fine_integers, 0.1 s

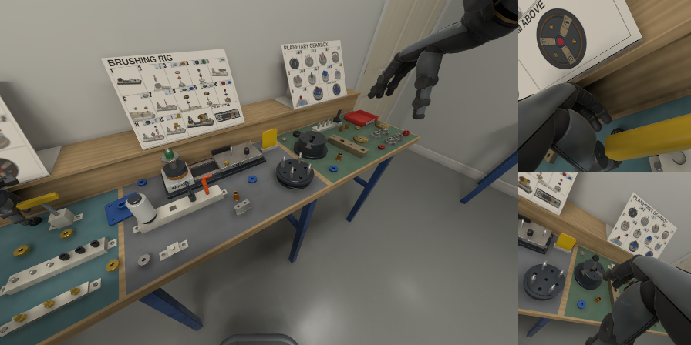R 510 -291 1209, 0 0 -100, 99 17 0, 96, tips 17 -13 122, 29 106 123, 6 107 125, -18 107 121. L 423 693 912, 0 0 -100, -63 -78 0, 38, tips 17 -19 124, 26 -74 125, 6 -74 125, -13 -40 67. Base. Head 0 42. Camera 134 0 1342, 74 0 -67, 0 -100 0
50977,-29089,120905,-20205,-24043,-32,9600,1686,-1263,12196,2906,10597,12349,560,10689,12459,-1797,10679,12108,42289,69332,91177,-29617,10434,25,3805,1676,-1932,12371,2601,-7422,12484,560,-7353,12492,-1310,-4026,6689,0,0,0,14,7328

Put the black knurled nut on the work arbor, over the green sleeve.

50979,-29078,120905,-20204,-24042,-31,9600,1683,-1258,12197,2905,10594,12351,560,10686,12460,-1797,10676,12109,43010,69572,89551,-29599,10442,3,3781,1696,-2004,12367,2591,-7418,12486,560,-7290,12491,-1349,-4023,6700,-1,0,-1,27,7328
